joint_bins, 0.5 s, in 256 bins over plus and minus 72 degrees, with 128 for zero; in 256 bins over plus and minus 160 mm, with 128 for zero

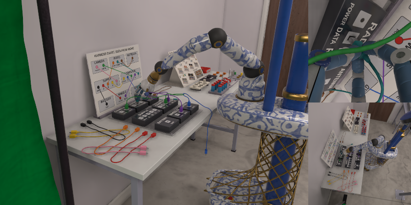R joints -64 54 -44 91 33 17 14, 632 300 879, 60 0 -80, 80 1 60, 6, tips 0 -6 144, 12 5 146, -13 5 146. Torso joints 508. Base. Camera -192 1474 1375, 49 -80 -34, -85 -52 0

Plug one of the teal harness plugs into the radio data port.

129 129 129 128 128 127 128 6 128 128 128 128 128 128 128 128 128 128 128 128 128
